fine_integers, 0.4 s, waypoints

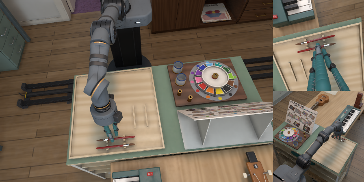R 803 -76 58, 29 0 -96, 48 -86 15, 26. Base. Camera 1062 66 880, -50 -1 -87, 9 99 -7
80321,-7643,5785,29303,7892,4293,2584,0,0,0

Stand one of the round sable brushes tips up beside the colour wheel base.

80413,-7579,3686,29374,7909,4126,2584,-1,-6,0
